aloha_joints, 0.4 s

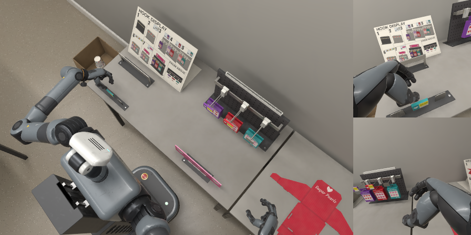R joints 26 129 -64 104 -154 -45 -53, 420 -452 301, 17 72 -67, 98 -16 7, 53, tips 16 12 124, 27 82 125, 6 82 125, -13 40 66. L joints -49 46 33 116 92 -50 -11, 313 503 112, 9 -42 -90, -99 -15 -3, 25, tips 16 -26 124, 25 -68 125, 6 -67 124, -13 -40 67. Torso joints 695. Base. Camera 176 -340 1584, 19 29 -94, 76 -65 -5
[-0.850, 0.802, 0.568, 2.018, 1.604, -0.865, -0.197, 0.26, 0.016, -0.026, 0.124, 0.025, -0.068, 0.125, 0.006, -0.067, 0.124, -0.013, -0.040, 0.067, 0.447, 2.256, -1.112, 1.809, -2.692, -0.790, -0.918, 0.56, 0.016, 0.012, 0.124, 0.027, 0.082, 0.125, 0.006, 0.082, 0.125, -0.013, 0.040, 0.066, 0.695, 0.000, 0.000, 0.000]

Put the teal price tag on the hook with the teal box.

[-0.862, 0.791, 0.591, 1.972, 1.641, -0.902, -0.296, 0.26, 0.017, -0.027, 0.123, 0.025, -0.067, 0.124, 0.006, -0.067, 0.124, -0.013, -0.040, 0.067, 0.446, 2.256, -1.112, 1.810, -2.692, -0.790, -0.918, 0.56, 0.016, 0.012, 0.124, 0.026, 0.082, 0.124, 0.006, 0.082, 0.125, -0.013, 0.040, 0.067, 0.695, 0.000, 0.000, 0.000]
